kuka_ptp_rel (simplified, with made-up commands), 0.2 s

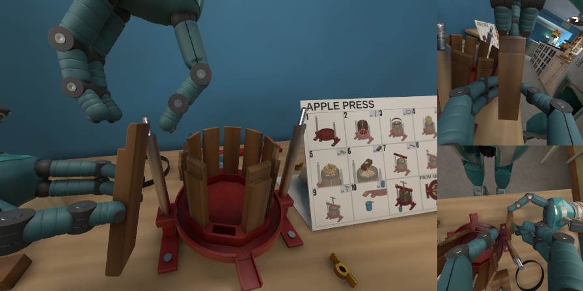R joints 110 31 -85 90 -53 76 158, 347 76 303, -34 17 -92, -8 97 21, 39, tips 0 -28 146, 12 28 146, -12 27 146. L joints 18 70 -35 124 -41 35 -157, 314 101 222, 9 -97 -22, -93 -16 33, 31, tips 0 24 145, 12 -25 146, -12 -24 146. Torso joints 481. Base. Head 0 28. Camera 199 0 344, 88 0 -47, 0 -100 0

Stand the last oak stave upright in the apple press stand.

R: PTP_REL {A1 -1.26, A2 -0.93, A3 -0.94, A4 0.85, A5 -0.94, A6 -1.87, A7 0.67}
R: GRIP(30.8)
R: SET_thumb({thumb_x 0.0, thumb_y 3.6, thumb_z 0.0})
R: SET_index({index_x 0.0, index_y -3.5, index_z 0.0})
R: SET_middle({middle_x 0.0, middle_y -3.3, middle_z 0.0})
L: PTP_REL {A1 0.05, A2 0.00, A3 -0.05, A4 0.03, A5 -0.05, A6 -0.05, A7 0.05}
L: GRIP(16.7)
